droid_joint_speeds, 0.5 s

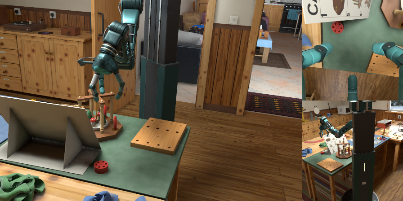R joints -51 45 91 -22 -100 -156, 446 388 1075, 0 0 -100, -96 -28 0, 73, tips 0 -45 153, 39 22 153, -39 22 153. Torso joints 728. Base. Camera 957 1338 1502, -56 -73 -38, -80 59 5

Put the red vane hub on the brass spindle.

[0.00, 0.00, -0.01, 0.00, 0.01, 0.00, 0.50, 0.000, 0.000, 0.000, 0.000, 0.000, 0.000, 0.000, 0.000, 0.000, -0.090, 0.000, 0.000, 0.000]
